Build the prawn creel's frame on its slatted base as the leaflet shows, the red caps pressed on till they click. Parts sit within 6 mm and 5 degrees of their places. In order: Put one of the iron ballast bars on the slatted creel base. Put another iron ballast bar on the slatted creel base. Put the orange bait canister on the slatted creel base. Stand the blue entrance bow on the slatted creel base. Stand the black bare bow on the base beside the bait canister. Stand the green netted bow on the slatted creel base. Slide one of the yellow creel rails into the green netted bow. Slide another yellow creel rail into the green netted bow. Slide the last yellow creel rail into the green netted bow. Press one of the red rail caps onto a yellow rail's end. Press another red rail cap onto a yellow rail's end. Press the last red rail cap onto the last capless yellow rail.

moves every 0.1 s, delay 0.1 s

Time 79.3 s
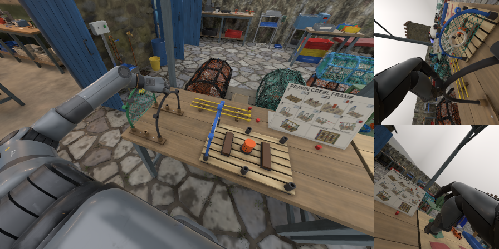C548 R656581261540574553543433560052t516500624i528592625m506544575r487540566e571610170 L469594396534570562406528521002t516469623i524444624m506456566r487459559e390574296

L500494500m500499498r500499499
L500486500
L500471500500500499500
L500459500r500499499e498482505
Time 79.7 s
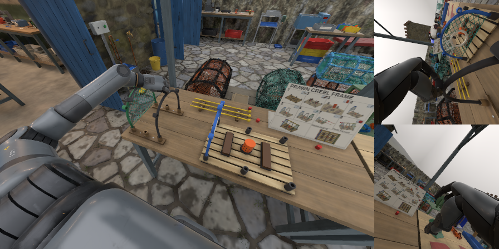C548 R656581261540574553543433560052t516500624i528592625m506544575r487540566e571609170 L469592396534570562406528521003t516469623i524444624m506455564r487458558e390573296

L504452498t502490497i499509497e498478506
L509449496t502488496i499511496e500477508
L515449494t503486496i499513495e502474510
L521451492t503485495i499515494
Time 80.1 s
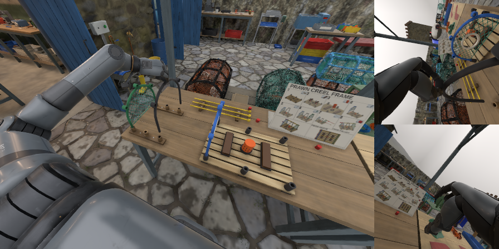C548 R657581261540574553543433560052t516500624i528592625m506544575r487540566e571610170 L471572396535570562406529520002t516469623i524445624m506455563r486457557e390564299

L525453490t504483495i499516493
L526453490t504482494i499517492
L528456490
L532458490
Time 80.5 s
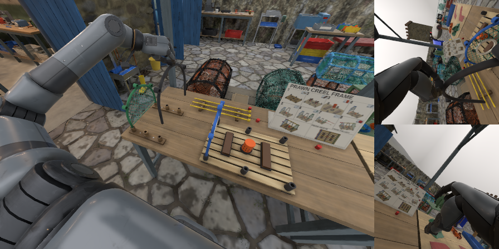C548 R656581261540574553543433560052t516500624i528592625m506544575r487540566e571610170 L481551392535570562406528520001t516468623i524446624m506455563r486457557e392553304

L537462492
L541467493
L546473495
L549479496
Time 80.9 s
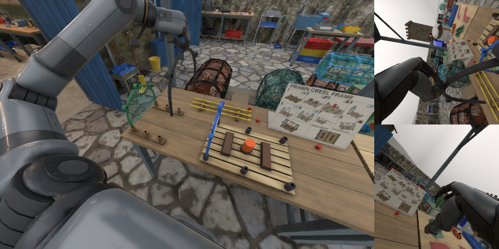C548 R656581261541574553543433560052t516500624i528592625m506544575r487540566e571610170 L497534388534571562406528520001t515468623i524446624m506455563r486457557e400548313

L552485497
L553491498
L553496497502500499500
L553498494e536496517
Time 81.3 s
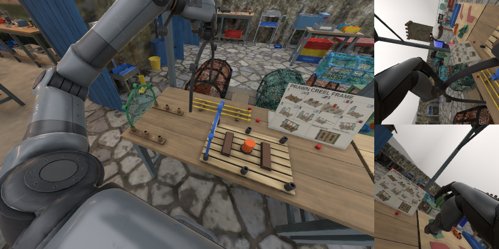C548 R656581261541574553543433560052t516500624i528592625m506544575r487540566e571610170 L519528387534571562406528520001t515468623i524446624m506455563r486457557e416547325

L552499490
L551499485
L549499479
L546499473
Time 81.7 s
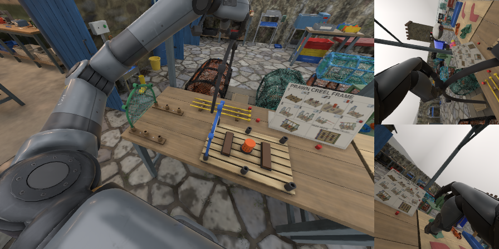C548 R656581261540574553543433560052t516500624i528592625m506544575r487540566e571609170 L542527383534570563406528520001t515468623i524446624m506455563r486457557e432545332

L542499468501500499500
L539499465
L537501462
L535503460501501499500
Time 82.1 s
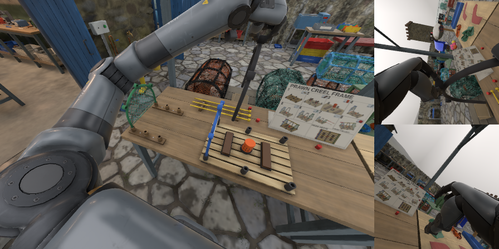C548 R656581261540574553543433560052t516500624i528592625m506544575r487540566e571609170 L562527370534569563406528520001t515468623i524446624m506455563r486457557e446544334

L533510460
L530519463
L525530469
L519540477e511518499
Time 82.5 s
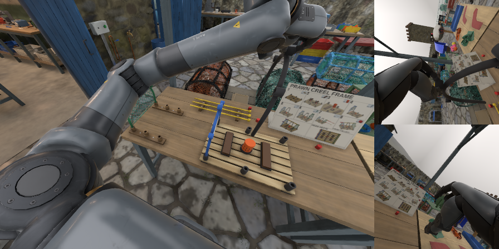C548 R656581261540574553543433560052t516500624i528592625m506544575r487540566e571609170 L578533351535568564407529521001t515468623i524446624m506455563r486457557e459548335

L511548486e502524499
L504551494e495528499
L501553498
L500552499
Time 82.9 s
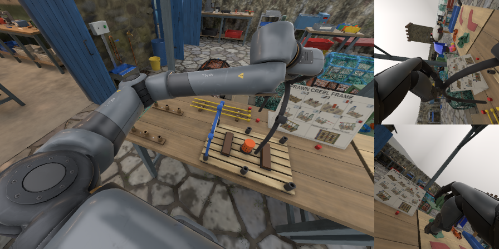C548 R656581261540574553543433560052t516500624i528592625m506544575r487540566e571609170 L582554346535568564407529521001t515468623i524446624m506455563r486457557e459559334

L500549499
L500543499
L500531499
L499520500t506482494i499516493
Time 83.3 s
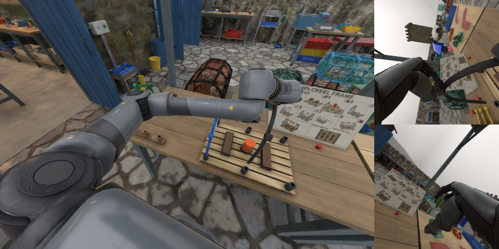C548 R656581261540574553543433560052t516500624i528592625m506544575r487540566e571609170 L583573346535568564407529521001t515468623i524446624m506455563r486457557e457569332

L499510500
hold
hold
hold
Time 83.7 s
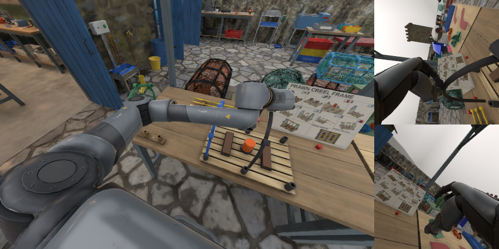C548 R656581261540574553543433560052t516500624i528592625m506544575r487540566e571609170 L583579346535568564407529521001t517468623i524445624m506455563r486457557e456572331

hold
hold
hold
hold
hold
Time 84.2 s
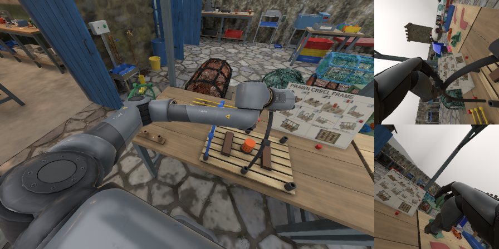C548 R656581261540574553543433560052t516500624i528592625m506544575r487540566e571609170 L582578346535569564407529521001t517468623i524445624m506455563r486457557e456572331

L500501499
L500503499501499501500
L500505499501499502500
L500505499
L500505499500500501500
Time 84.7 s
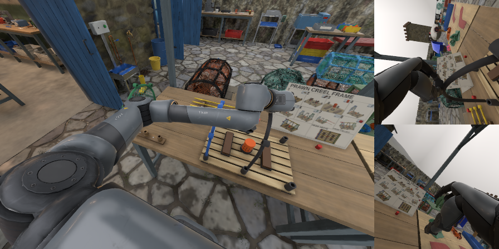C548 R656581261540574553543433560052t516500624i528592625m506544575r487540566e571609170 L582580346534569565406527520001t517468623i524445624m506455563r486457557e457573331

L500505500500500501500
L500505500501500501500
L500505499
L500506499
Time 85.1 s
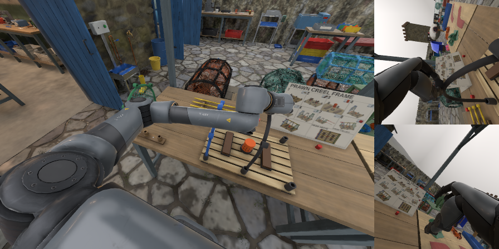C548 R656581261540574553543433560052t516500624i528592625m506544575r487540566e571609170 L583582346533568565406526520001t517468623i524445624m506455563r486457557e457573331

L500505500
L499505500
L499505500
L500505500t504482494
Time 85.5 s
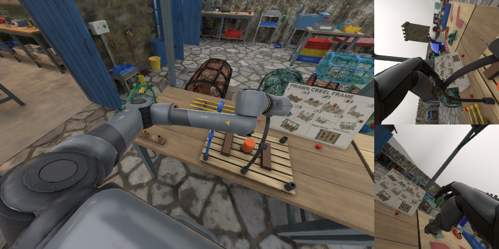C548 R656581261540574553543433560052t516500624i528592625m506544575r487540566e571609170 L582585346533568565405525520001t517468623i524445624m506455563r486457557e457575330

L500505499
L500505499
L500505500
L500505500
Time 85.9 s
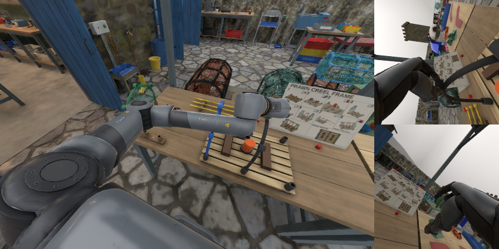C548 R656581261540574553543433560052t516500624i528592625m506544575r487540566e571609170 L583587346533568565406526520001t517468623i524445624m506455563r486457557e457576330

L499505500
L499505500
L500506500
L500506499
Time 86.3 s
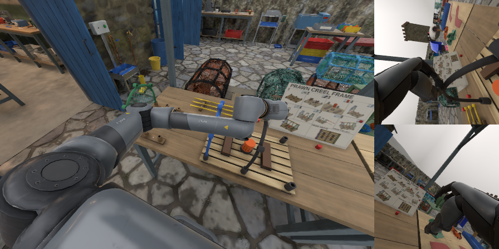C548 R656581261540574553543433560052t516500624i528592625m506544575r487540566e571609170 L582590346533568565405526520001t517468623i524445624m506455563r486457557e456578329

L500505500
L500505500
L500505500
L499504500
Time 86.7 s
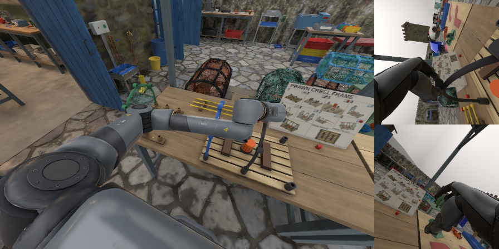C548 R656581261540574553543433560052t516500624i528592625m506544575r487540566e571609170 L583593346533568565405525520001t517468623i524445624m506455563r486457557e456579329

L499502500
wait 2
L500502500t502487496i499511495
L500503500t501496499i500503499
Lt500501500i500499500
Lt500502500i500499500
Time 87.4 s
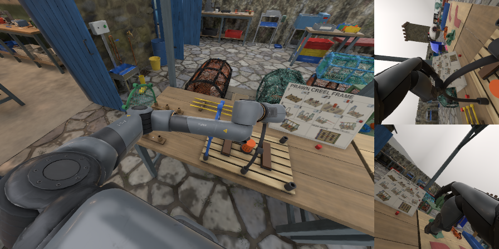C548 R656581261540574553543433560052t516500624i528592625m506544575r487540566e571609170 L583593346533568565406526521003t516469623i524444625m506455563r486457557e456580328

Lt500502500i500499500
L500501500t501503500i500498500
L498497496t501507500i501492500m500501502r500501502
L495490491t502513501i502483500m500500506r500501505e497493502
L491481485t501516501i502481500m500500506r500502506
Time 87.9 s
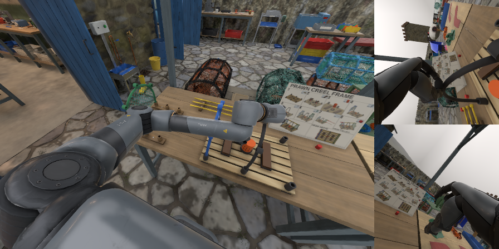C548 R656581261540574553543433560052t516500624i528592625m506544575r487540566e571609170 L582593345533568565406525521008t516473623i525440625m506455564r486458557e456580328

L487474479499499500500t500511500m500500506r500501506
L484465477498499501500t500504500m500500505r500501505
L480458481498498501500m500501505
L475456490496498501500
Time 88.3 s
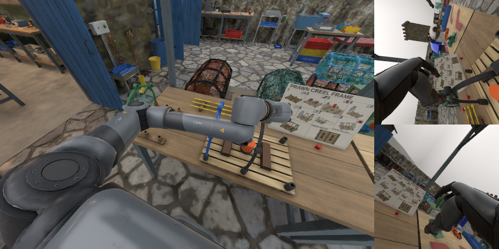C548 R656581261540574553543433560052t516500624i528592625m506544575r487540566e570610170 L576580336532570564405525519031t517487623i526421625m506456573r487460565e453574331

L471457501495497502500r500500501
L465461512495496502500
L461468519495497502500
L458476524495497502500
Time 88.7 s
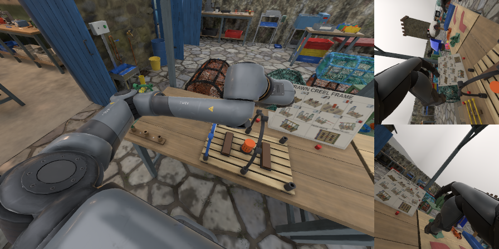C548 R656581261540574553543433560052t516500624i528592625m506544575r487540566e570610170 L564564336528574561404525514031t517486624i526421625m506457575r487460567e446566333

L456481527496497501500e456483494
L454487528497498501500e453486489
L453491528497499501500
L453495528498499501500
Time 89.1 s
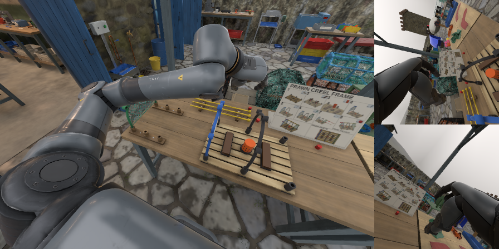C548 R656581261540574554543433560052t516500624i528592625m506544575r487540566e570609170 L542555348524578557403524509031t517486624i526421625m506457575r487460567e422559328

L453498528499499501500
L452501527499499500500
L452503527499499500500
L451505526
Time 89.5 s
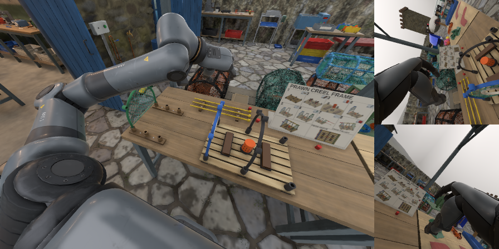C548 R656581261540574553543433560052t516500624i528592625m506544575r487540566e570610170 L524554359524579556403524507031t517486624i526421625m506457575r487460567e407556320

L451506526
L452507525500500500500
L451508524e478495471
L451510523501500500500e484512478
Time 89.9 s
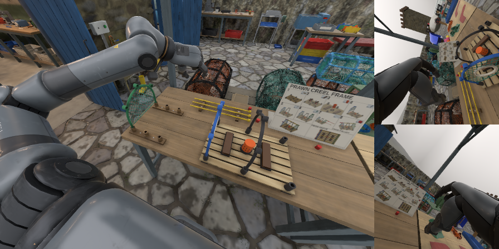C548 R657581261540574553543433560052t516500624i528592625m506544575r487540566e571610170 L502557370524579556403524507031t517486624i526421625m506457575r487460567e393549305

L450512523501501500500e490524484
L450513523
L450513523501500500500
L450514522501500500500
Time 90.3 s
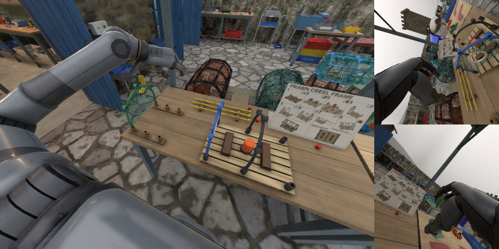C548 R657581261540574553543433560052t516500624i528592625m506544575r487540566e571610170 L481561380526578557404525509031t517486624i526421625m506457575r487460567e387558297

L451515521501501500500
L451516520502501500500e501518495
L451517520502501500500e501514496
L451517520502501499500e503512500
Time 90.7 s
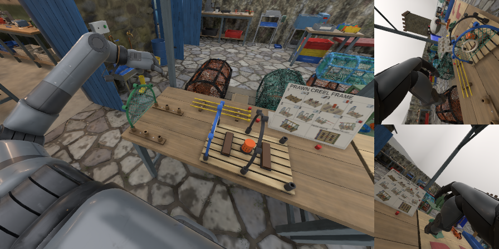C548 R656581261540574553543433560052t516500624i528592625m506544575r487540566e571609170 L459567389528576558404526512031t517486624i526421625m506457575r487460567e387569293

L451518519502502499500e504510502
L451518519502502500500
L452519519502501500500
L453520518502501500500
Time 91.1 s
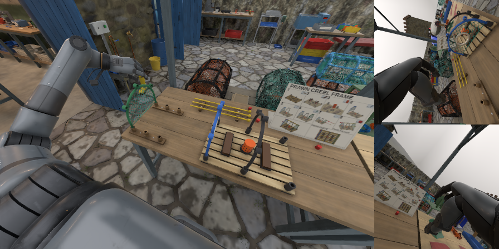C548 R656581261540574553543433560052t516500624i528592625m506544575r487540566e571610170 L435576399531573560405527516031t517486624i526421625m506457575r487460567e389574294

L456522519502502500500
L472523520502501500500
L489523520501500500500
L500519516
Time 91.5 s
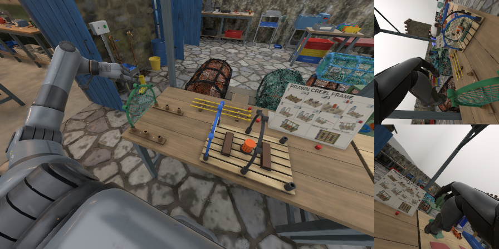C548 R657581261540574553543433560052t516500624i528592625m506544575r487540566e571610170 L419585407534571562406528519031t517486624i526421625m506457575r487460567e395575302

L504513511
L503506506
hold
hold
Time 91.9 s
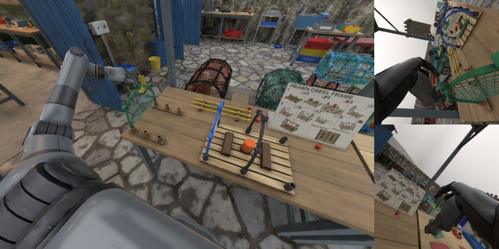C548 R656581261540574553543433560052t516500624i528592625m506544575r487540566e570610170 L420590411533571562406528519031t517486624i526421625m506457575r487460567e397575304

hold
hold
hold
hold
L503504503501501499500t500495500i500505500
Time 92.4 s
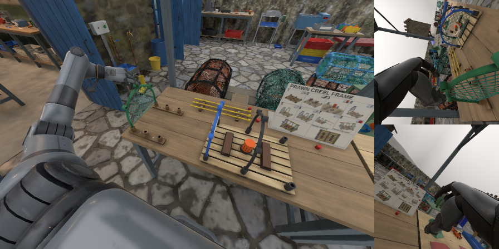C548 R656581261540574553543433560052t516500624i528592625m506544575r487540566e570610170 L420590411533571562406528519031t517486624i526421625m506457575r487460567e397575304

L506508507
L507510509t500495500i500505500
L506508508500501500500t500496500i500504500
L504505505t500496500i500504500
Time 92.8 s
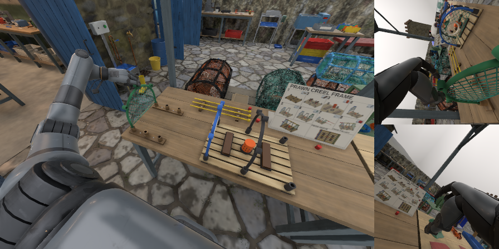C548 R656581261540574553543433560052t516500624i528592625m506544575r487540566e571610170 L422593414535570562406529520023t517481624i526427625m506457575r487460567e400576307

Lt500496500i500504500
Lt500496500i500504500
Lt500496500i500504500
Lt500496500i500504500
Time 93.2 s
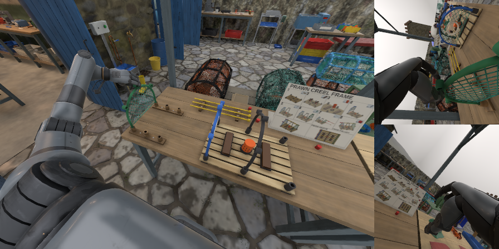C548 R656581261540574553543433560052t516500624i528592625m506544575r487540566e571610170 L423594415535570562406529521015t517476624i525432625m506457575r487460567e401576309

Lt500495500i500504500
Lt500495500i500504500
Lt500496500i500504500
Lt500495500i500504500
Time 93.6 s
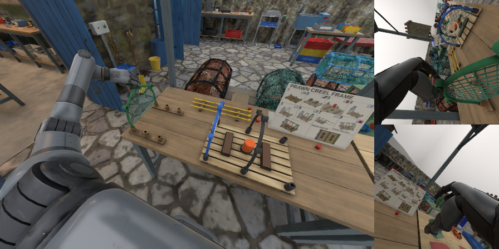C548 R656581261540574553543433560052t516500624i528592625m506544575r487540566e571610170 L423594415535570562406529520008t517471624i525437625m506457575r487460567e401576308

Lt499500500i500502500
Lt500495498i499504498m500500499r500500499
Lt501491497i499508497m500500497r500500497
Lt501492498i500506498
Lt501496499i500503499m500500497r500500497
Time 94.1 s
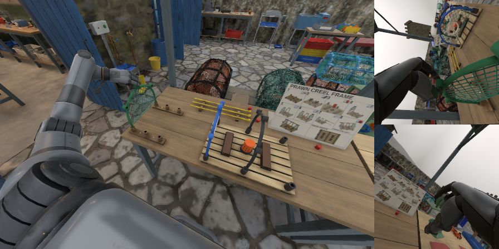C548 R656581261540574553543433560052t516500624i528592625m506544575r487540566e571610170 L423594415535570562406529520002t517467623i525440624m506457572r487460564e401576308

Lt501495499i500504499m500500497r500500497
Lt501494499i500505499m500500497r500500497
Li500506498m500500497r500500497
Lt501494498m500500497r500500497
Lt501493498i500507498m500500497
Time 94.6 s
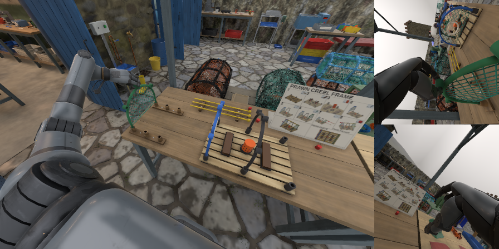C548 R656581261540574553543433560052t516500624i528592625m506544575r487540566e571610170 L423594415535570562406528520002t517467623i525441624m506457568r487460560e401576308

Lm500500497r500499498
hold
hold
L500494500m500499498r500499499
L500486500e497493499
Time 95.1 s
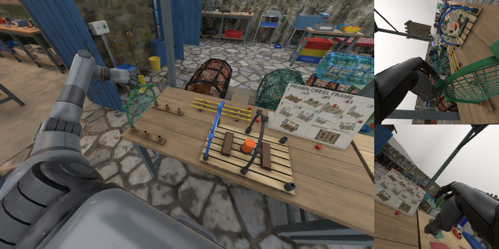C548 R656581261540574553543433560052t516500624i528592625m506544575r487540566e571610170 L423594415535570562406529520001t516467623i525441624m506456565r487459558e401576308

L500471500e496487501
L501458499e497484502
L505450497t501491498i499508497r500499499e497483502
L509448496t502489497i499510497e497482502
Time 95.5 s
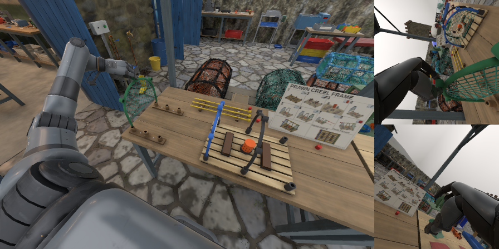C548 R657581261540574553543433560052t516500624i528592625m506544575r487540566e571610170 L424577415535570562406528520001t516466623i525441624m506456563r486458557e399569309

L515449493t502487496i499511496e496484500
L521452491t503486496i499513495e495485498
L525453490501500499500t503484495i499514494
L527453489i499515493
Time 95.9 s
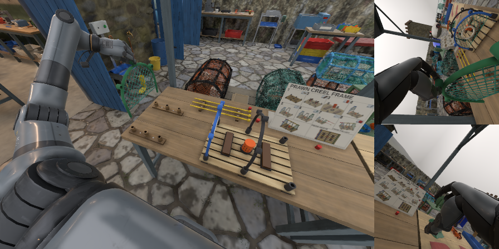C548 R657581261540574553543433560052t516500624i528592625m506544575r487540566e571610170 L432556411535570562406528520000t516465623i524442624m506456563r486457556e398562309

L529456488
L532459488t504484494
L537464489
L542469489e503488504
